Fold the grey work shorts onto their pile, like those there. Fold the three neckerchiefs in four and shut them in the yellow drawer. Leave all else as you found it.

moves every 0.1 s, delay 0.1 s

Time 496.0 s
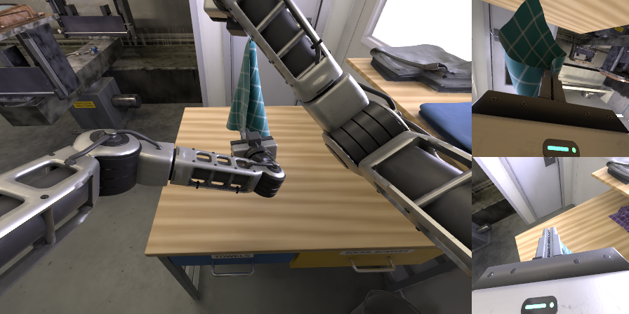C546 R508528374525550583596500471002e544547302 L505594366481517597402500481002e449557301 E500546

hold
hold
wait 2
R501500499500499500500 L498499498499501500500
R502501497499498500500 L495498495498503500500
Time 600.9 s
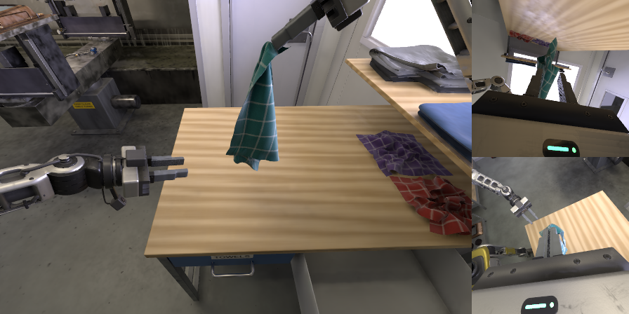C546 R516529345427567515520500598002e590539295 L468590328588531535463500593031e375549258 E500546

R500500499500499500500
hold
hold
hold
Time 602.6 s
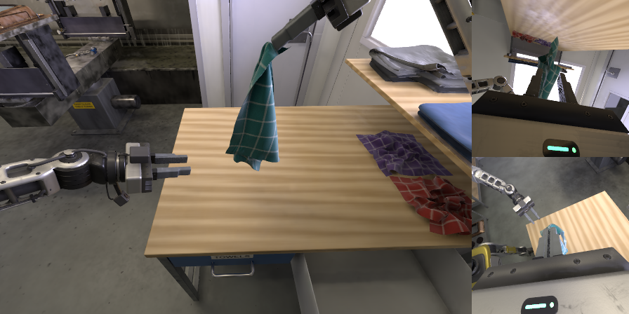C546 R516529345427567514518500598002e590539295 L472589330590531531468500595028e377550263 E500546

L523490513500510500500
L524493512500510500500
L525495510500509500500
L525497507500509500497
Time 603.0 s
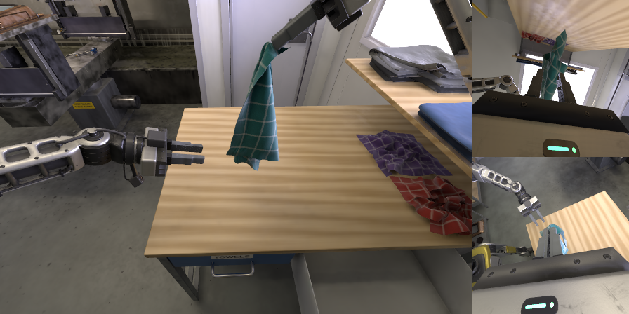C546 R516529345427567514519500598002e590539295 L480586335593531519480500598028e383550272 E500546

L525499506500506500500
L525502505
L526505504
L526506503500500500500
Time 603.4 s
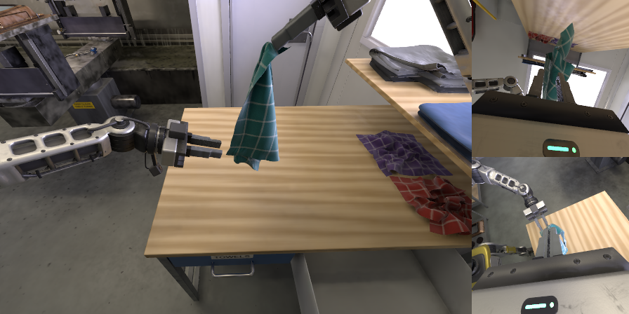C546 R516529345427567514518500598002e590539295 L491585338594531511489500599025e391552281 E500546

L522506503
L516505502
L508504501
R500500500
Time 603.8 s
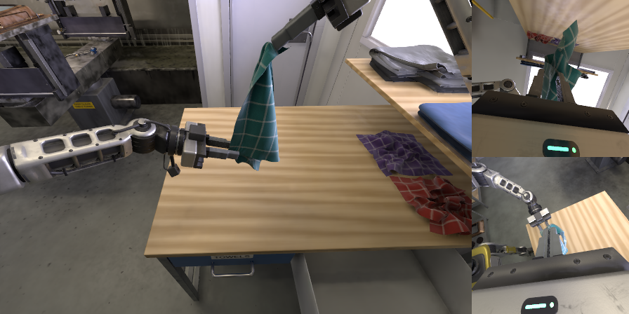C546 R516529345427567514518500598002e590539295 L500588339595531510489500599025e396554285 E500546

hold
hold
hold
hold
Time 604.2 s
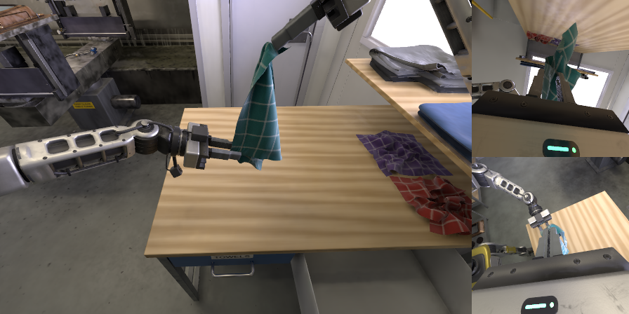C546 R516529345427567514518500598002e590539295 L501588339594531511489500599025e397554286 E500546

hold
hold
hold
hold
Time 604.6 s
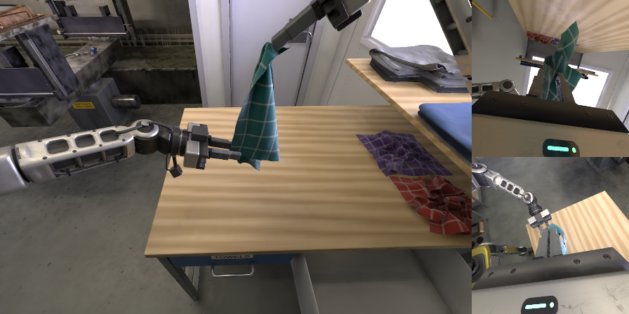C546 R516529345427567514518500598002e590539295 L501588339594531511489500599025e397554286 E500546

hold
hold
hold
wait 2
L500500500500500500491
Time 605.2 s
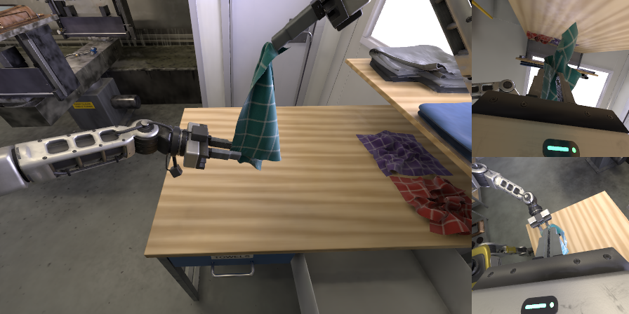C546 R516529345427567514518500598002e590539295 L501588339594531511489500599025e397554286 E500546

hold
hold
hold
L500500500500500500493
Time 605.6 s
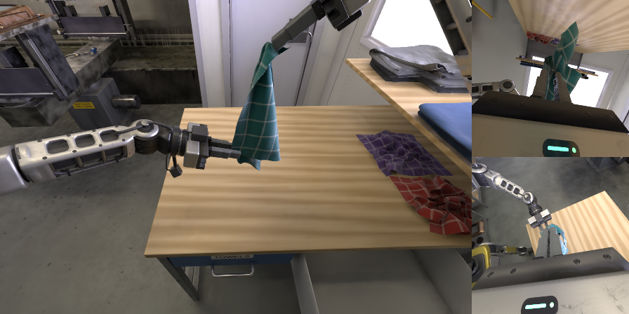C546 R516529345427567514518500598002e590539295 L501588339594531511489500599016e397554286 E500546

hold
hold
hold
L500500500500500500495
